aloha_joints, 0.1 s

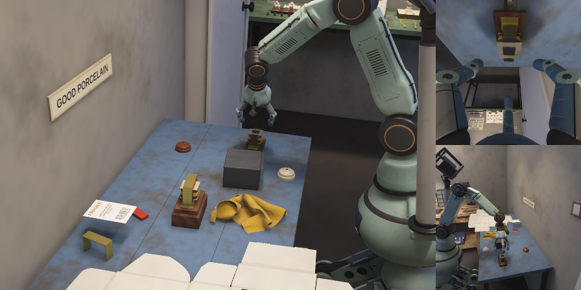R joints 12 13 112 -36 44 41, 413 -204 924, 2 -46 -89, 89 -39 22, 95, tips 0 -56 147, 48 28 147, -48 28 146. Torso joints 190. Base. Camera 121 1388 1642, 23 -86 -46, -96 -28 3
[0.208, 0.226, 1.947, -0.635, 0.770, 0.714, 0.67, 0.000, -0.056, 0.147, 0.048, 0.028, 0.147, -0.048, 0.028, 0.146, 0.190, 0.000, 0.000, 0.000]

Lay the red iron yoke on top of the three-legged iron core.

[0.209, 0.196, 1.926, -0.605, 0.813, 0.671, 0.67, 0.000, -0.056, 0.147, 0.048, 0.028, 0.147, -0.048, 0.028, 0.147, 0.190, 0.000, 0.000, 0.000]
